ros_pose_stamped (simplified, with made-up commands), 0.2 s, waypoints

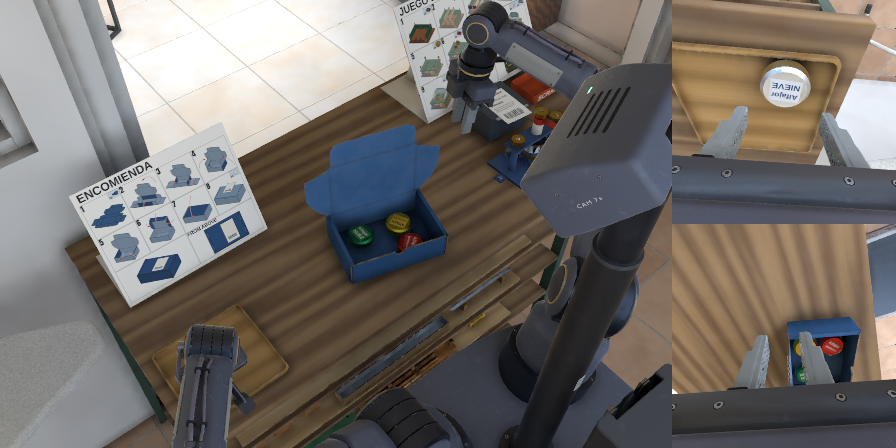R 513 -334 226, 2 11 -99, -97 26 1, 30. L 391 354 77, 34 0 -94, -2 100 0, 70. Base. Camera -222 480 1150, 55 -36 -76, -59 -81 -3
right_pose: {position: {x: 0.5132, y: -0.3342, z: 0.2256}, orientation: {x: -0.609, y: 0.791, z: 0.035, w: 0.041}}
right_gripper: {position: 0.0295}
left_pose: {position: {x: 0.3911, y: 0.3541, z: 0.0770}, orientation: {x: -0.010, y: 0.985, z: 0.000, w: 0.172}}
left_gripper: {position: 0.0697}
base: {forward: 0.0000, left: 0.0000, turn_left: 0.000}

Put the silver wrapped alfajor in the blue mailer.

right_pose: {position: {x: 0.5133, y: -0.3340, z: 0.2256}, orientation: {x: -0.609, y: 0.791, z: 0.035, w: 0.041}}
left_pose: {position: {x: 0.3907, y: 0.3547, z: 0.0574}, orientation: {x: -0.010, y: 0.985, z: 0.000, w: 0.173}}
base: {forward: 0.0001, left: 0.0000, turn_left: 0.000}
